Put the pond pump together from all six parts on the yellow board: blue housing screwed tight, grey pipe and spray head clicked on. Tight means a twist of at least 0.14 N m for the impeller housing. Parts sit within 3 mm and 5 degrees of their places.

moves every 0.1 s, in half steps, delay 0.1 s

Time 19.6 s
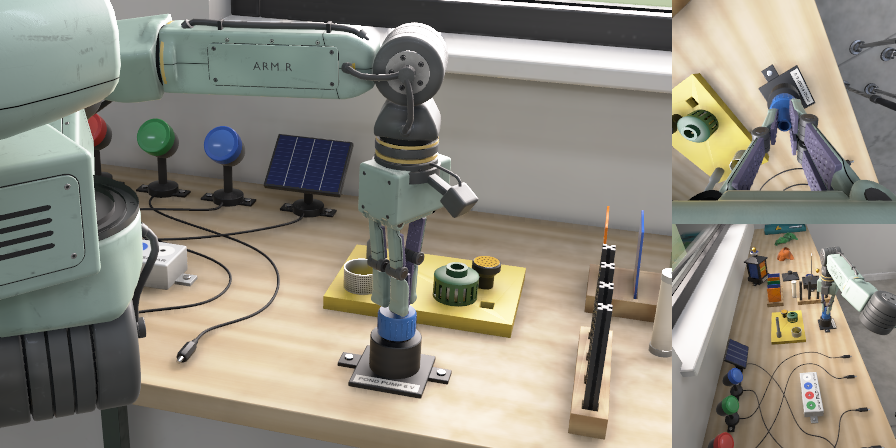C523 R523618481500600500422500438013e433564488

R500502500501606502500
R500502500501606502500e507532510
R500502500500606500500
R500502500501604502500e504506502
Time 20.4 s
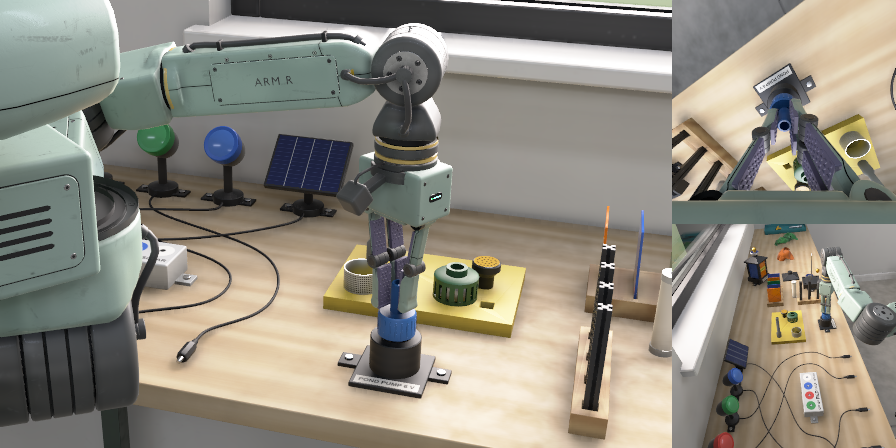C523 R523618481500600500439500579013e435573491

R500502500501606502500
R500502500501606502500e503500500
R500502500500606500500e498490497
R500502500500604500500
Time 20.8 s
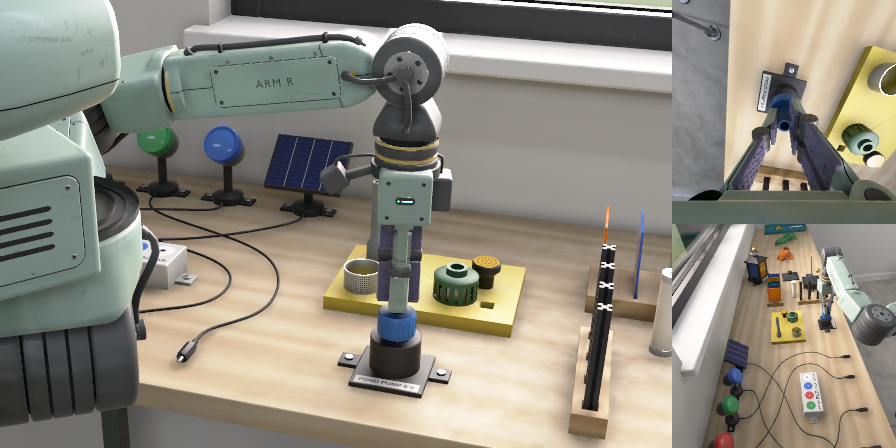C523 R523618481500600500514500599013e435573491

R500502500500604500500e503502500
R500502500500604500500e500488497
R500502500501606502500
R500502500501606502500e497498500
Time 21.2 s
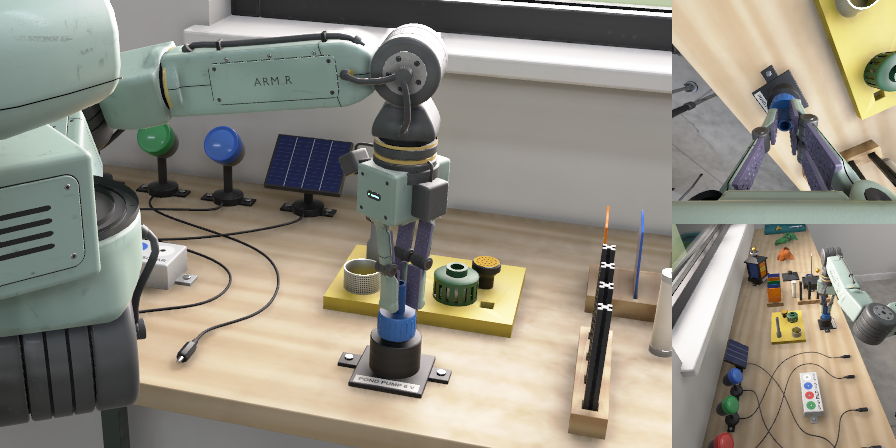C523 R523618481500600500580500560013e434572491

R500502500500606500500e498490497
R500502500500606500500
R500502500500606503500e500496500
R500502500501606502500e499492498
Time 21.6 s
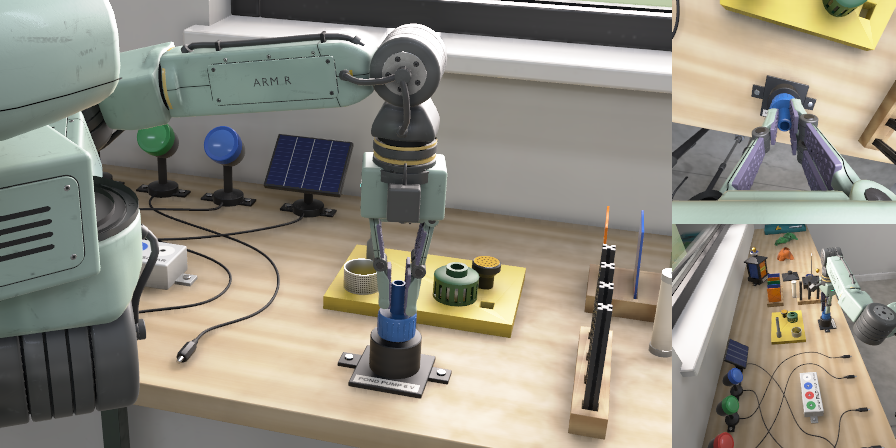C523 R523618481500600500599500486013e435573491

R500502500501606502500e502512503
R500502500500606503500e504504502
R500502500500604500500e499494498
R500502500500596500500e503502500
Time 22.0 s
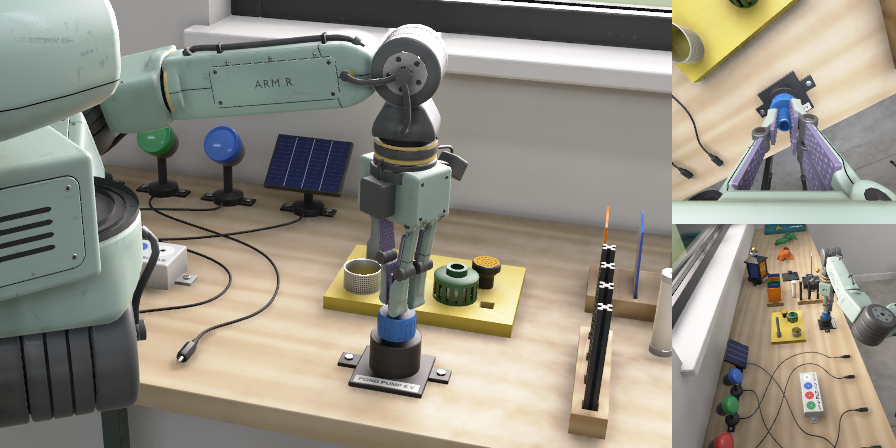C523 R523618481500600500558500419013e435573491

R500502500501560502500
R500502500501522502500
hold
hold
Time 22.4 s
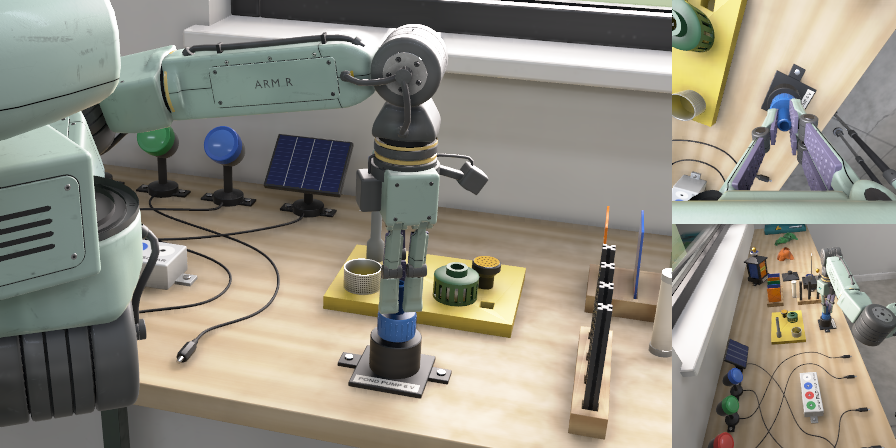C523 R523618481500600500516500401013e435573491

R500502500500500500510
R500502500500500500508
hold
R500502500
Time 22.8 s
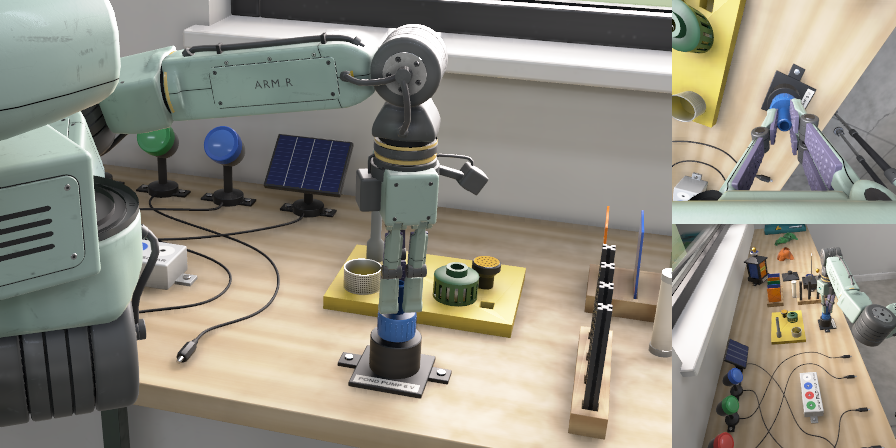C523 R523618481500600500515500401017e435574491

R500500500500492500500
R500500500500452500500
R500500500500412500500e495474494
R500500500500396500500
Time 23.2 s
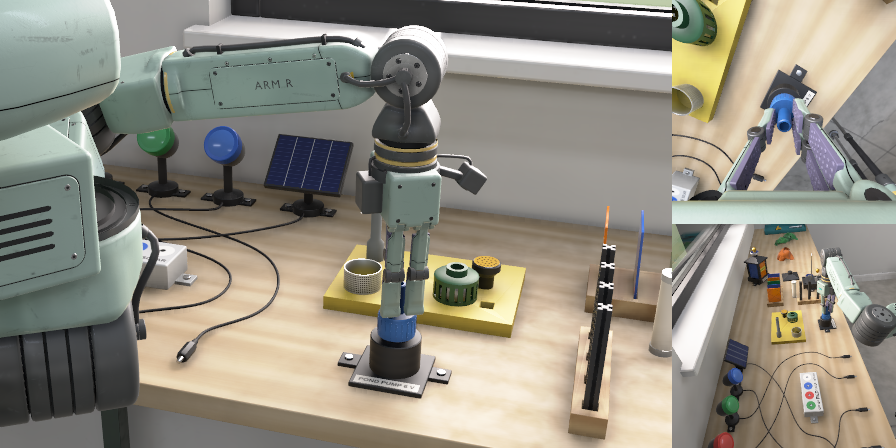C523 R523619481500600500530500405021e435573491

R500498500500392500500e494462489
R500500500500390500500
R499500498502390499500e495462486
R499500498502390499500e494458485
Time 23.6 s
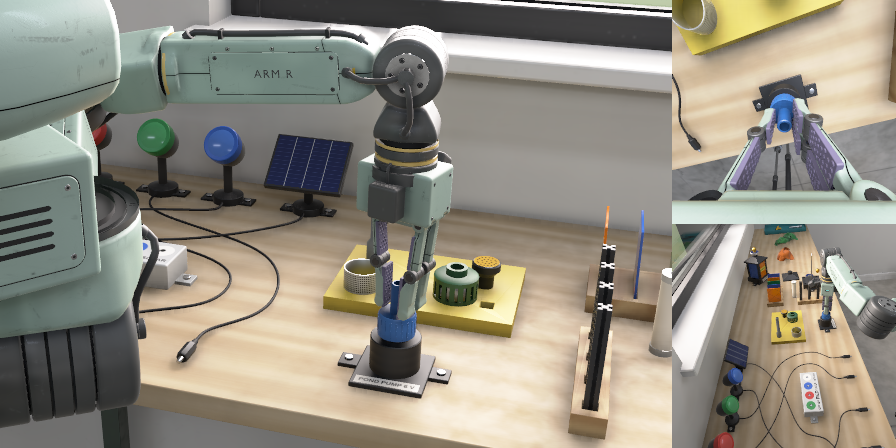C523 R523619481499600500589501455021e434566489

R500498500500390500500e495480494
R500498500499390498500e500500500
R502502499499390498500
R500500500500388500500e500500500
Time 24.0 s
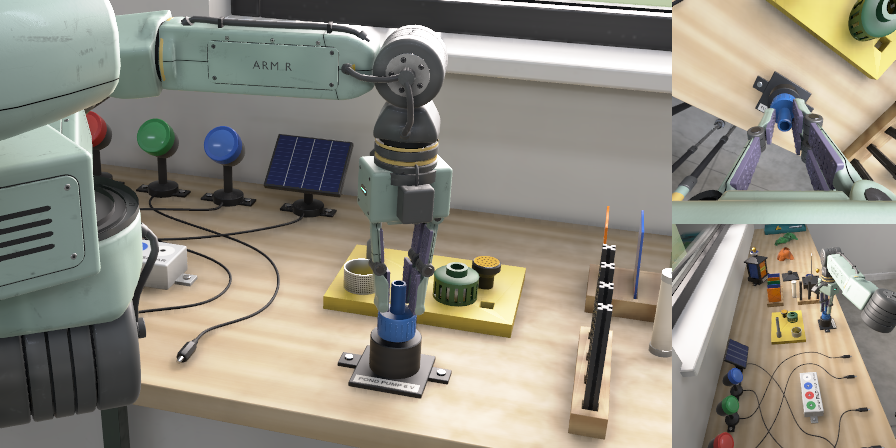C523 R523619481500600500594500535021e433561487

R500500500500392500500
R502500499500392500500e500506503
R500500500500392500500
R500500500502392499500e500500500
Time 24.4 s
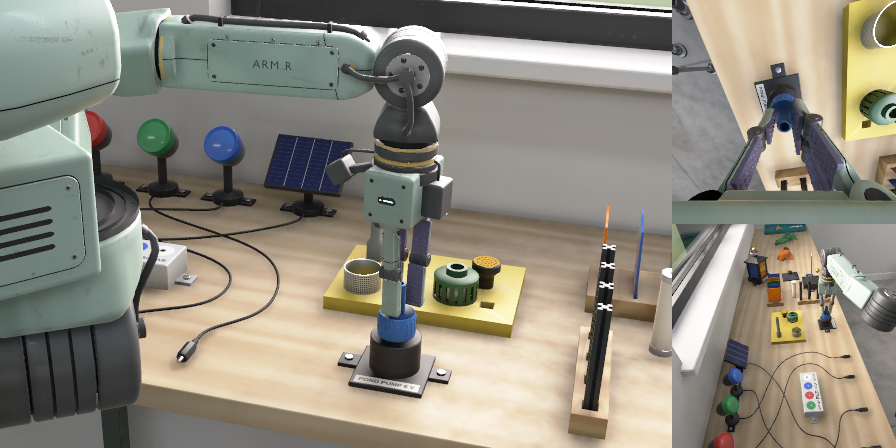C523 R523619481500600500537500593021e433561487

R500500500502388499500e500500500
R503500500500390500500
R501500502500392500500e501502502
R500500500500392500500
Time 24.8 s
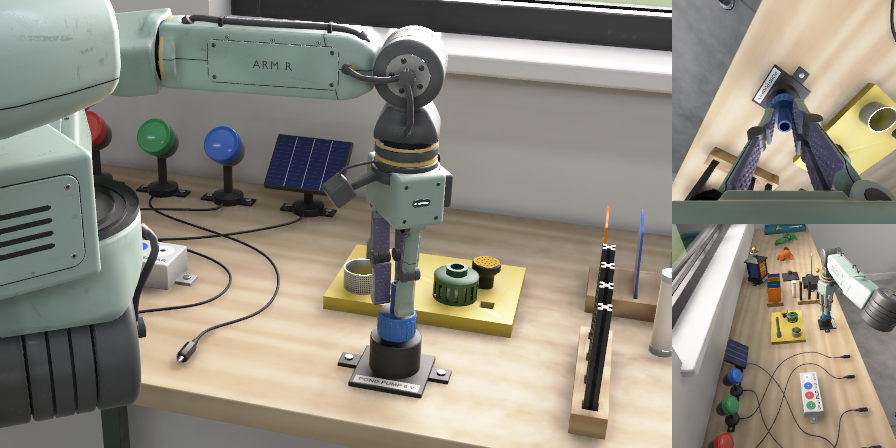C523 R523619481500600500457499590021e433559487

R500500500499392498500e498506501
R500500500502390499500
R501500502502396499500e501512504
R500500500500438500500
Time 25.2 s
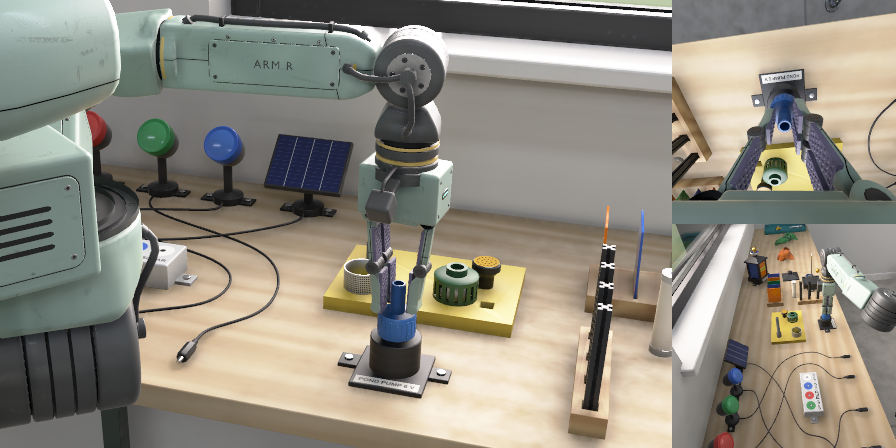C523 R523619481500600501404500529021e433559487

Re499516506
hold
R500500500500500500486
hold
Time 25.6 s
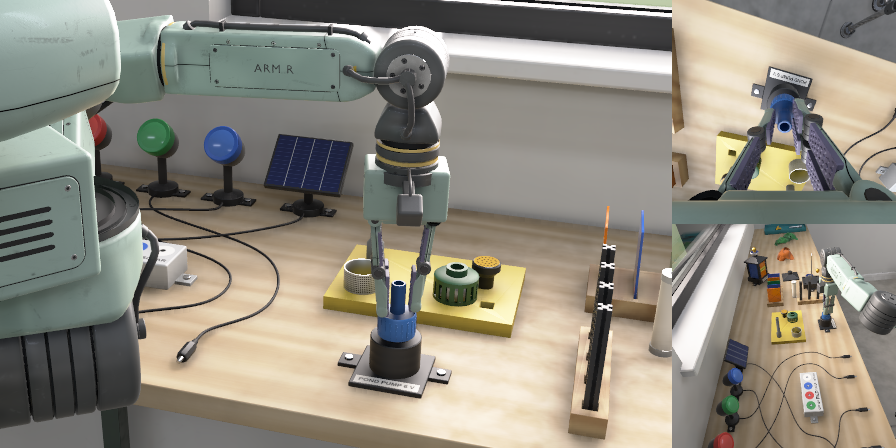C523 R523619481500600500400500502022e434562488

hold
hold
hold
hold
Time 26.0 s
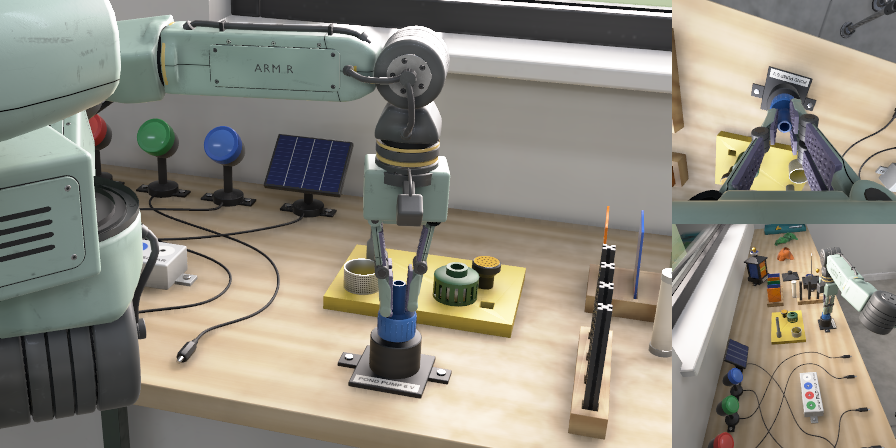C523 R523619481499600500400499501014e434562488

hold
hold
R500500500500508500500
R500500500500546500500
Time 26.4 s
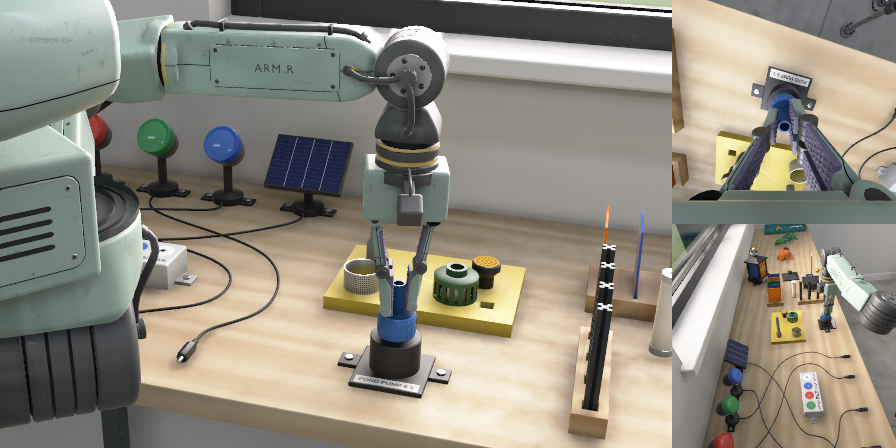C523 R523619481500600500400499502013e434562488

R500500500500586500500e502526509
R500500500500602500500
R500500500500608500500
R500500500500610500500e507534510
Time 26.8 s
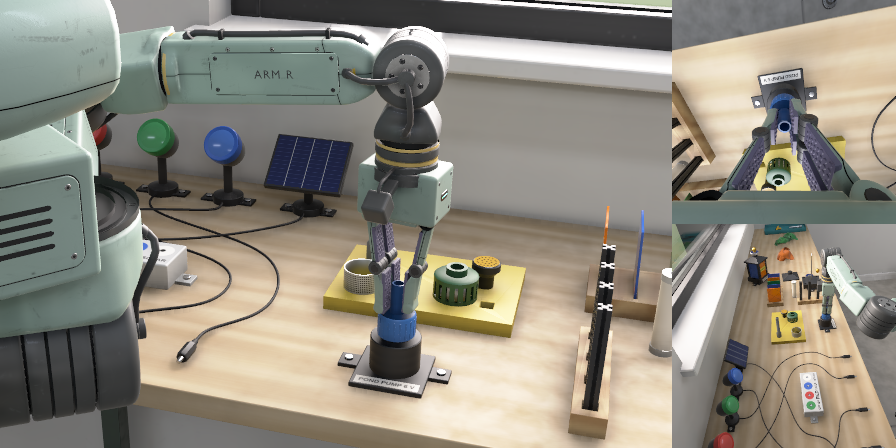C523 R523619481500600500414500552013e434568490

R500500500500610500500
R500500500500610500500e500502500
R500500500500610500500e500490497
R500500500501608502500
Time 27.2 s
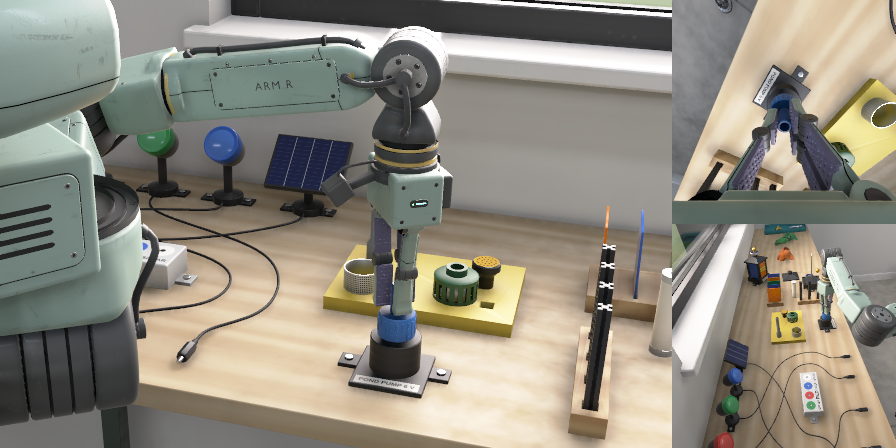C523 R523619481500600500481500598013e435573491

R500500500501612502500e502494499
R500500500500610500500e498490497
R500500500500610500500
R500500500501608502500e500498500
